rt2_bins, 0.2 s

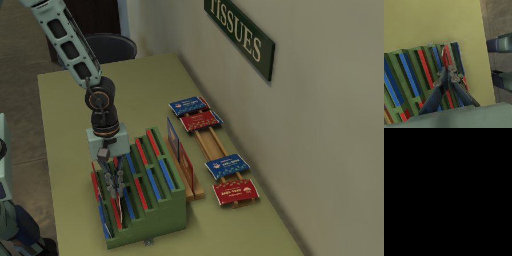R 348 -111 120, 0 -13 -99, -100 0 0, 2. Base. Camera 274 -968 971, 25 75 -61, 95 -32 -1

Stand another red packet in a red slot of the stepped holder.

0 128 123 123 146 126 128 249 128 128 128
